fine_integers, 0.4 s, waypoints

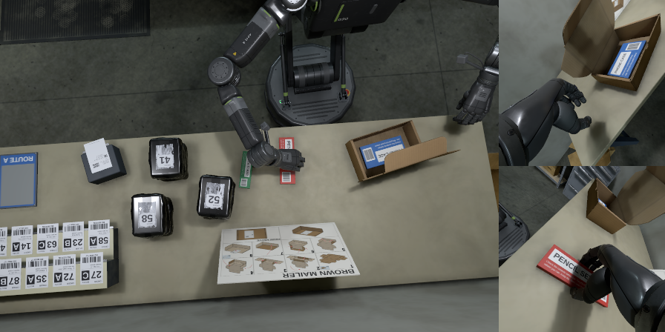R 512 -284 15, 0 1 -100, 10 99 1, 52, tips 16 14 124, 21 81 125, 4 81 125, -13 81 122, -28 78 109. L 455 312 154, 12 4 -99, -90 42 -9, 30, tips 15 -25 124, 21 -69 125, 4 -70 125, -13 -70 122, -27 -71 109. Base. Camera 723 -453 1339, -15 2 -99, 14 99 0
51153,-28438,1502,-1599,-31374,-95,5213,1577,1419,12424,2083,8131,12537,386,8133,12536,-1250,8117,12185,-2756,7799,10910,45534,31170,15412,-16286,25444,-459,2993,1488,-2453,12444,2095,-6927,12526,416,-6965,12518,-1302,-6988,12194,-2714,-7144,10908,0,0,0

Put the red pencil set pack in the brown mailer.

51373,-26003,7182,-3040,-31244,-32,3758,1648,3578,12021,2075,6878,12418,401,7384,12420,-1238,7785,12168,-2752,7778,10911,45529,31158,15420,-16287,25446,-465,2996,1497,-2432,12448,2090,-6887,12530,417,-6996,12487,-1300,-6992,12191,-2710,-7161,10909,9,19,-1
